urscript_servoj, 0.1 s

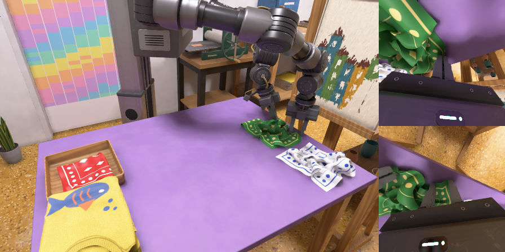R joints 83 8 -122 59 -58 11 -107, 611 -165 814, 0 0 -100, 95 -30 0, 31. L joints 74 -8 -109 76 -58 -35 152, 537 -83 821, 43 -13 -89, 29 96 0, 2. Torso joints 789. Base. Camera 313 -1035 1335, -14 84 -52, 99 16 0
servoj([1.4527, 0.1435, -2.1320, 1.0219, -1.0099, 0.1844, -1.8715]) # right
rq_move(183) # right
servoj([1.2954, -0.1412, -1.9008, 1.3207, -1.0089, -0.6196, 2.6602]) # left
rq_move(250) # left
set_torso([0.789])
set_base([0.000, 0.000, 0.0000])

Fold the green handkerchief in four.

servoj([1.4468, 0.1422, -2.1340, 1.0176, -1.0062, 0.1839, -1.8731]) # right
rq_move(192) # right
servoj([1.2957, -0.1418, -1.9009, 1.3170, -1.0075, -0.6168, 2.6570]) # left
rq_move(255) # left
set_base([0.000, 0.000, 0.0005])
